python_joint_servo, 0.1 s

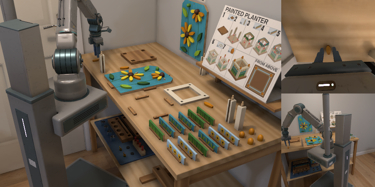R joints -41 40 -16 97 15 44 43, 529 268 42, 1 1 -100, -42 -91 -1, 29. Torso joints 470. Base. Camera -777 -992 739, 72 51 -48, 58 -82 -1
arm.servo_j([-0.723, 0.699, -0.285, 1.697, 0.266, 0.775, 0.749])
arm.gripper.move(0.029)
torso.move(0.470)
base.move(0.000, 0.000, 0.000)

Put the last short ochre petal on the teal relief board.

arm.servo_j([-0.722, 0.702, -0.284, 1.699, 0.268, 0.770, 0.749])
